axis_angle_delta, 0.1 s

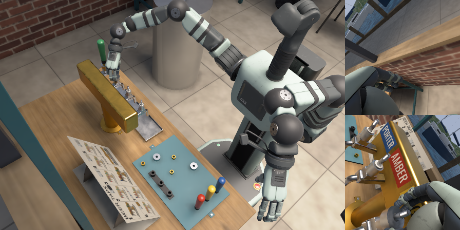R 477 -511 253, 6 6 -100, 77 64 9, 31, tips 12 15 105, 20 59 106, 5 59 106, -8 33 55. L 499 302 542, 1 0 -100, -66 -75 -1, 81, tips 13 10 103, 18 -89 104, 3 -89 105, -11 -90 102. Base. Camera 862 337 1237, -39 -43 -81, -80 60 7

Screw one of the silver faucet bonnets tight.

right position: 0.0 0.0 -0.1; rotation: 0.02 0.02 -1.00 3.0; gripper: 1.4; thumb: 0.1 1.7 -0.4; index: -0.1 -0.7 -0.2; middle: 0.0 -0.7 -0.3; ring: 0.0 0.0 -0.2
left position: 0.0 -0.1 0.0
base: 0.0 0.0 0.0
